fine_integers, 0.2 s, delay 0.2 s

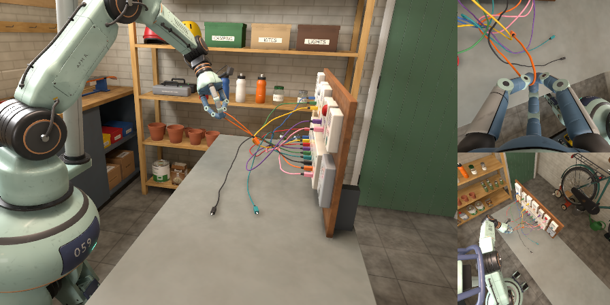R 329 420 222, 48 -39 -79, -63 -77 0, 0, tips 0 -6 147, 5 3 148, -6 3 147. Base. Camera 563 -560 477, -19 91 -36, 98 21 3
32868,41987,22240,26159,-9385,9092,0,0,-648,14740,541,344,14761,-614,331,14738,0,0,0

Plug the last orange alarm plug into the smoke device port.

30891,41226,19841,24687,-12416,7754,0,0,391,14205,-774,-409,13949,708,-431,13868,0,-3,0
